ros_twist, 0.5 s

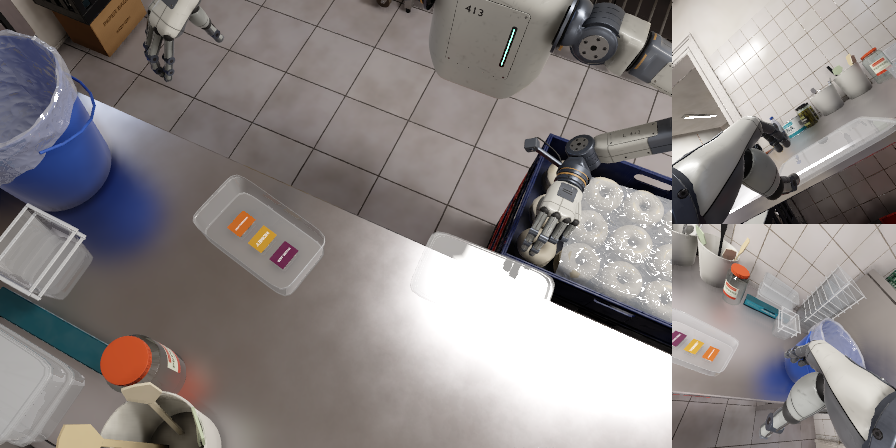R 415 -442 1185, 0 0 -100, 94 -34 0, 96, tips 15 -12 123, 21 106 124, 4 106 125, -13 107 122, -28 104 102. L 359 242 911, 76 -6 -64, -64 0 -76, 41, tips 15 -19 124, 24 -75 126, 6 -75 125, -10 -40 66, -21 -39 60. Camera 872 107 1926, -34 -21 -92, -45 89 -4

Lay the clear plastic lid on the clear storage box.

right_twist: {linear: {x: 0.000, y: 0.000, z: 0.000}, angular: {x: 0.00, y: 0.00, z: 0.00}}
right_gripper: {position: 0.096}
right_thumb: {thumb_x: 0.000, thumb_y: 0.000, thumb_z: 0.000}
right_index: {index_x: 0.000, index_y: 0.000, index_z: 0.000}
right_middle: {middle_x: 0.000, middle_y: 0.000, middle_z: 0.000}
right_ring: {ring_x: 0.000, ring_y: 0.000, ring_z: 0.000}
right_little: {little_x: 0.000, little_y: 0.000, little_z: 0.000}
left_twist: {linear: {x: 0.011, y: 0.001, z: -0.093}, angular: {x: -0.04, y: -0.51, z: -0.03}}
left_gripper: {position: 0.042}
left_thumb: {thumb_x: -0.001, thumb_y: -0.002, thumb_z: 0.000}
left_index: {index_x: 0.000, index_y: 0.000, index_z: 0.000}
left_middle: {middle_x: 0.000, middle_y: 0.000, middle_z: 0.000}
left_ring: {ring_x: 0.000, ring_y: 0.000, ring_z: 0.000}
left_little: {little_x: 0.000, little_y: 0.000, little_z: 0.000}
